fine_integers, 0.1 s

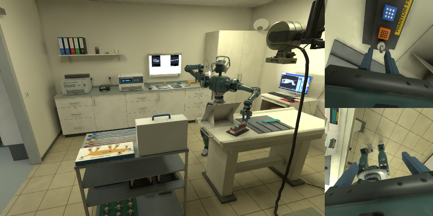R 320 -149 429, 0 0 -100, 0 -100 0, 110. L 479 501 100, 0 0 -100, -28 -96 0, 29. Base. Camera 2361 906 876, -72 -61 -34, -64 77 -1
31974,-14915,42921,-31412,2,10,11000,47910,50093,9988,-31080,4487,-11,2868,0,0,0

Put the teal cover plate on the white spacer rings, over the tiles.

31926,-14891,42934,-31415,1,1,11000,43824,52253,10788,-30997,5029,-12,6468,9,-9,0
